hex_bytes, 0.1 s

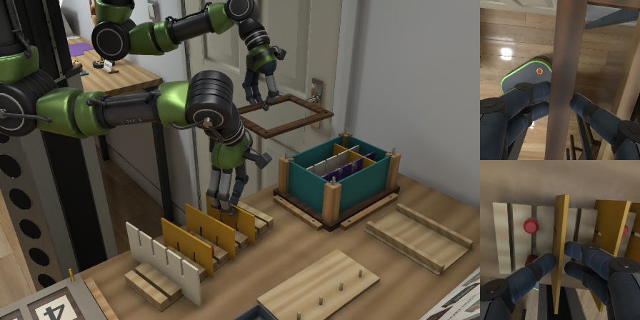R -32 490 695, -6 99 -11, -52 -13 -84, 7, tips 0 -12 146, 12 12 147, -12 11 146. L 46 423 1055, 0 100 0, 61 0 -79, 17, tips 0 18 145, 12 -16 147, -12 -16 146. Base. Camera 566, -1 49 87, 100 2 0

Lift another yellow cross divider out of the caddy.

7FE80C7A3800800800E7A800800800800800800800800800800800800800800800FBE800800800800800800800800800800800800
